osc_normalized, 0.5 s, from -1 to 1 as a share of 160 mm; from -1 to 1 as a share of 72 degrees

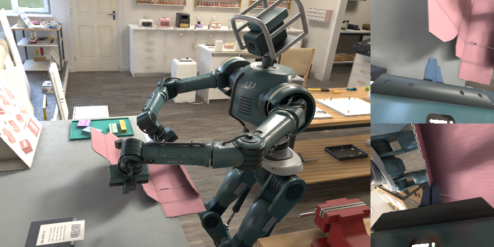R 365 -35 45, -59 1 -81, 81 0 -59, 3. L 601 244 104, 5 -49 -87, -100 -3 -4, 0. Base. Camera 684 1080 688, -28 -88 -39, -96 28 5

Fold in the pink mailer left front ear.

[-0.027, 0.002, -0.004, 0.000, -0.078, 0.003, 0.98, -0.281, -0.059, 0.090, 0.085, 0.027, -0.017, 1.00, 0.000, 0.000, 0.000]
